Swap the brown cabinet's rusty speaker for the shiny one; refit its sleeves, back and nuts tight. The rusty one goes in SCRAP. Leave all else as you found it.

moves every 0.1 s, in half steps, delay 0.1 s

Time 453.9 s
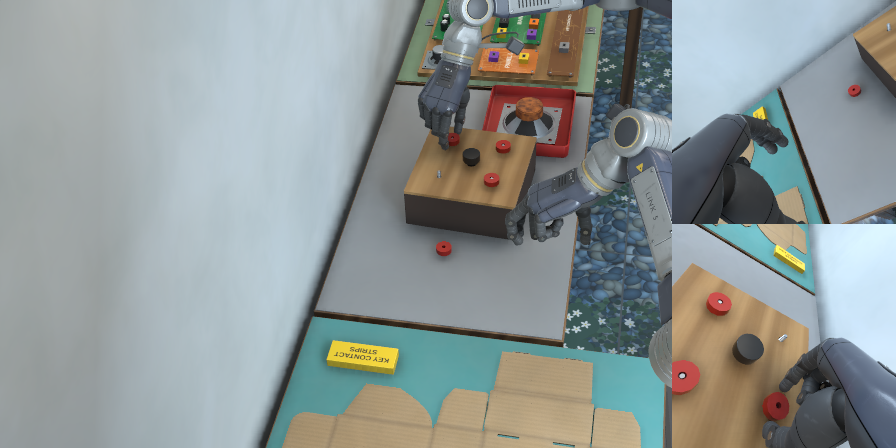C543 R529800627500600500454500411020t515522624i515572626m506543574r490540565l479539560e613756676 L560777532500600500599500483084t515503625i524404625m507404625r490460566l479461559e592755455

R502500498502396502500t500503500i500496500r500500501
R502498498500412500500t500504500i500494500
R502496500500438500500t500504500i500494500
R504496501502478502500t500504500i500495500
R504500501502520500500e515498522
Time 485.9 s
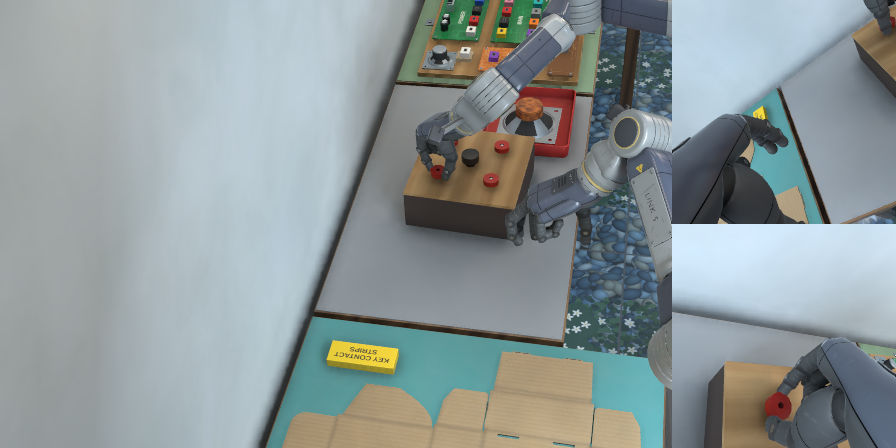C543 R521800604500600499442501581012t514528624i516564625m507545563r490543556l478542551e586746644 L560777532500600500599500483084t515503625i524404625m507404625r490460566l479461559e592755455

R504500499500552500500t503509498i501492498e484500446
R502500502500508500500t500502500i500498500
R502500502500466500500t499498500i500501500
R502500502498428500500t499497500i500502500
R502500502498402500500t499496500i500503500e533490592
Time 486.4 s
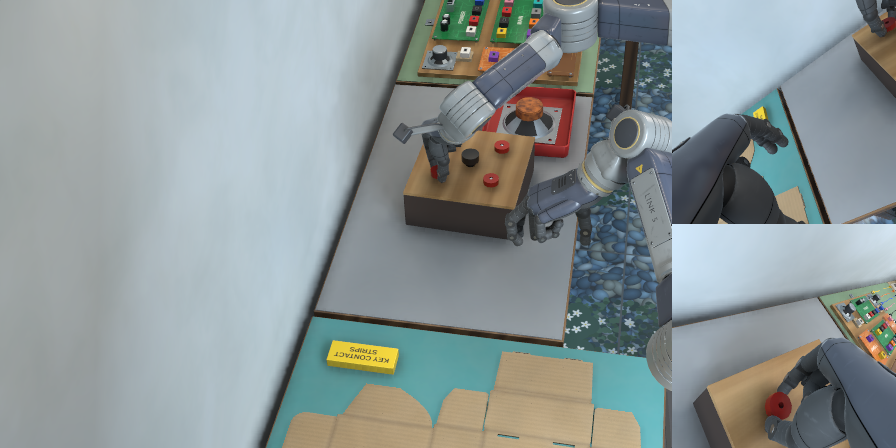C543 R521800604500600500468500595013t514528624i515566625m507545563r490543556l478542551e583747636 L560777532500600500599500483084t515503625i524404625m507404625r490460566l479461559e592755455

R502498502500394500500
R502498502500392500500t500498500e549498590
R502500500498392500500t501498500i500501500m500499505r500499504l500499501
R502498502498396502500i500502500m500499506l501498505e552512569
R502496502498408502500m500500506r500497504l500499504e541498551
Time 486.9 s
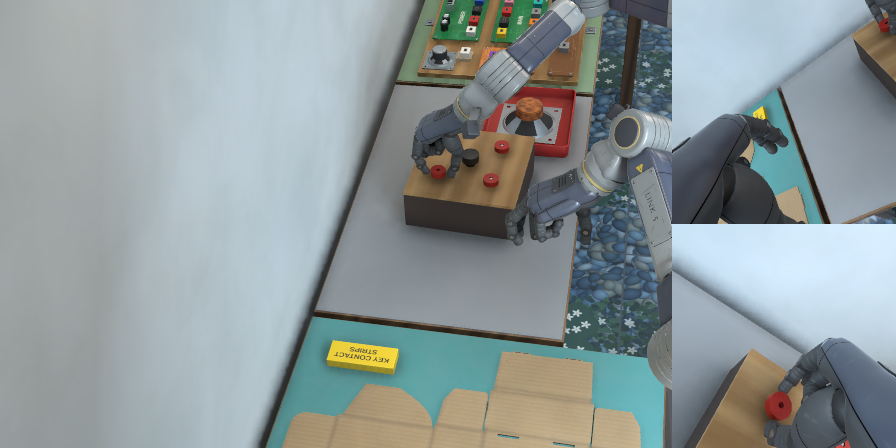C543 R521801604501600500403501524018t514524624i515569625m507545564r490542557l478541551e595746660 L560777532500600500599500483084t515503625i524404625m507404625r490460566l479461559e592755455

R500498502498418502500m500500506r500499505l500499503
R500498500498424502500r500499505l501498503
R500498500498426500500m499499504r500501503
R500498502500424500500m499500502r500500502l501499502e497528492
R500498502500422500500m500500501
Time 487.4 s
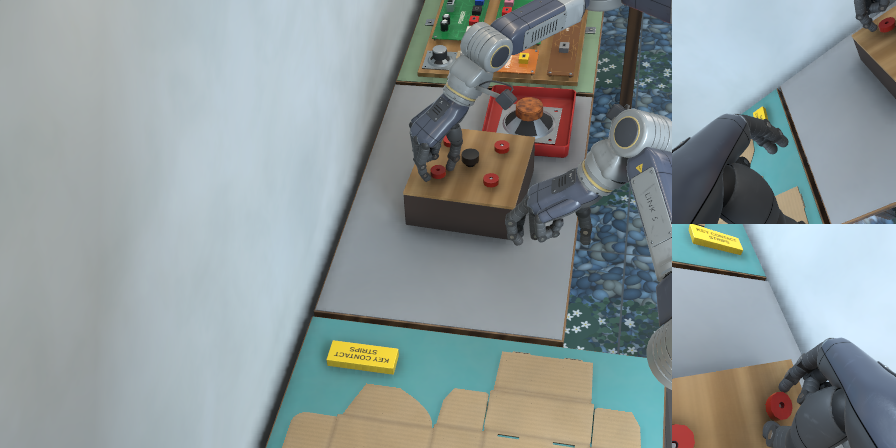C543 R521800604500600500415500447020t514523624i515571625m506544573r490540565l479538557e603750669 L560777532500600500599500483084t515503625i524404625m507404625r490460566l479461559e592755455

R502498500500418502500l500501501
R504500499500414502500
R502500500500410500500l500501501e450496432
R502500500500410500500t501501500
R502498500500420502500t501505500i500495500l500500501
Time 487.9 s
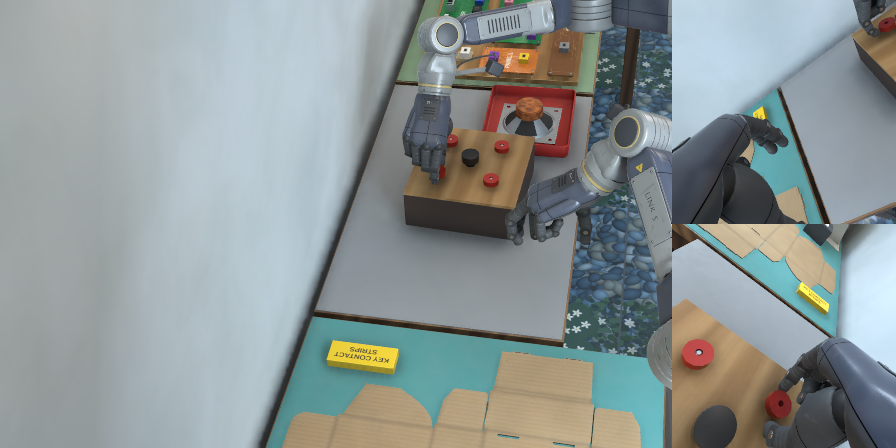C543 R521800604501600500478500402020t514523624i515571625m506544574r490540566l479539559e595755658 L560777532500600500599500483084t515503625i524404625m507404625r490460566l479461559e592755455

R502498500500434502500
Rt500504500i500495500
R504498501500508500500t500504500i500496500
R505500505502544500500t500503499i500497499e529516563
R503500506502568500500t501508498i501494498m500500498r500500498l500501498
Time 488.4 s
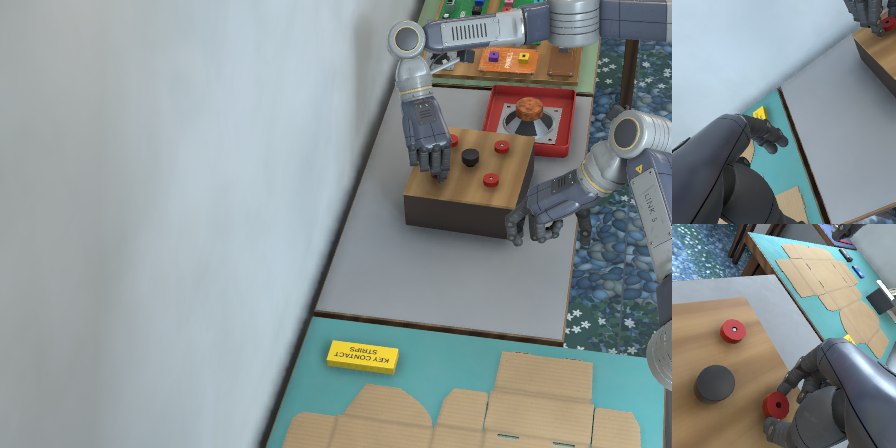C543 R521800604500600499520499402013t515526625i515566626m506544574r490540566l479539560e587752644 L560777532500600500599500483084t515503625i524404625m507404625r490460566l479461559e592755455

R505500503500580500500t502512497i501489497m500500497r500500497l501500497
R504498501498588500500t502512497i502486496m500500497r500500497l501500497e553510575
R502498502500590500500t503513497i502486496m500500497r500500497l501500498
R502498500500586500500i502486496m500500497r500500497l500500498
R504498499498580502500m500500497r500500497l500500498e523468531
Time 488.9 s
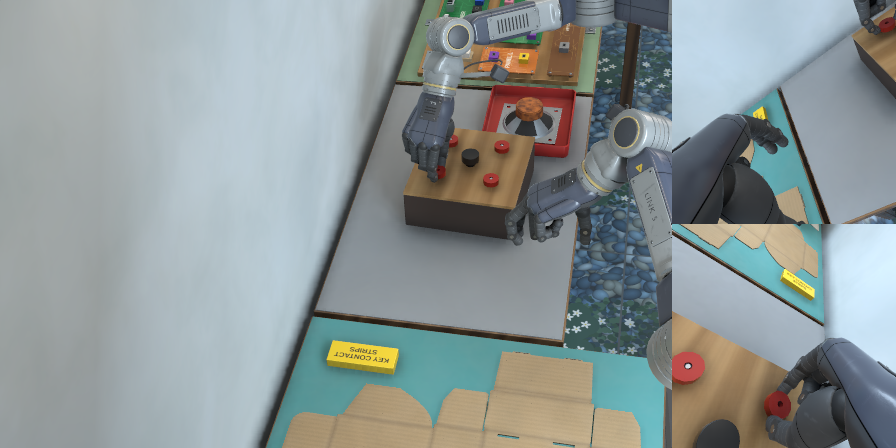C543 R521800604501600500448501415011t514529624i516565625m507544570r490540562l479539556e600755664 L560777532500600500599500483084t515503625i524404625m507404625r490460566l479461559e592755455

R504498499498578502500m500500497r500500497l500500498
R502498500500576500500e498470502
R502498500500576500500m500500497r500501498l500501498
R502498500500576500500
R502498498500584500500m500500497r499501498l500501498e464476461
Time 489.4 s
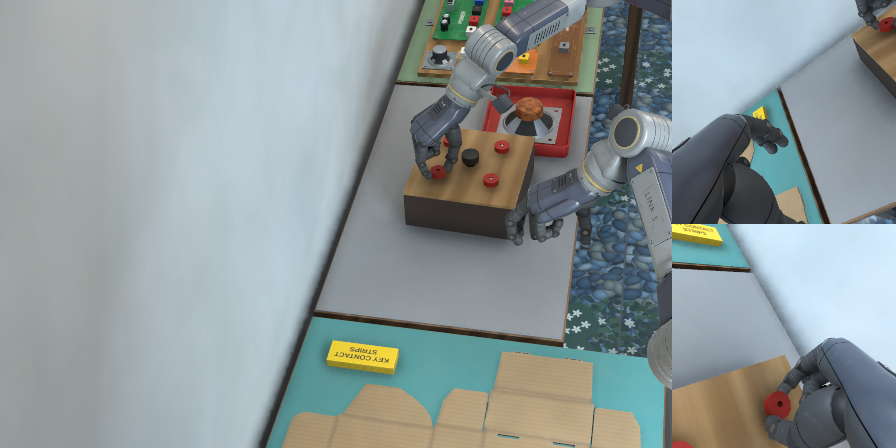C543 R521800604500600499404500472011t514529624i516565625m507544566r491540558l479540553e602746668 L560777532500600500599500483084t515503625i524404625m507404625r490460566l479461559e592755455

R502498498502594500500
R502498498502600500500e445490427
R500498498502606500500m500501499r500502499l500501499
R500498498502608500500e448500404
R500498500502608500500
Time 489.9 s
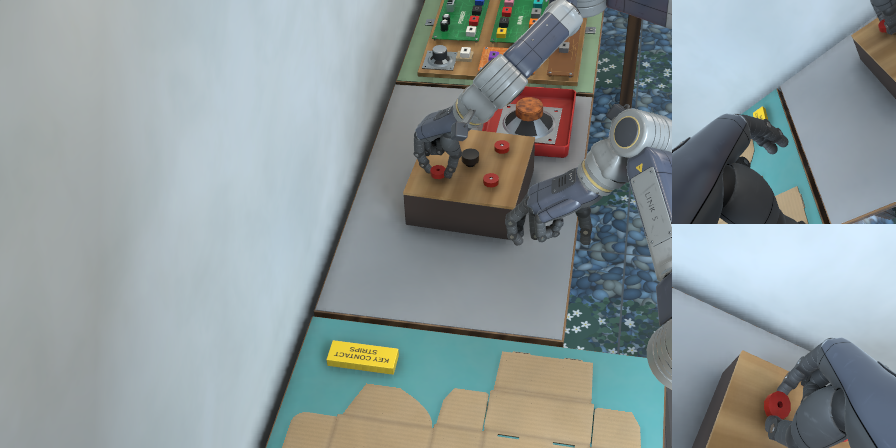C543 R521800604501600499419501558011t514528624i516565625m507545563r490541556l478541551e590743653 L560777532500600500599500483084t515503625i524404625m507404625r490460566l479461559e592755455

R502498500502596500500
R502498498502574500500
R502498498502544500500
R502498500500518502500
hold
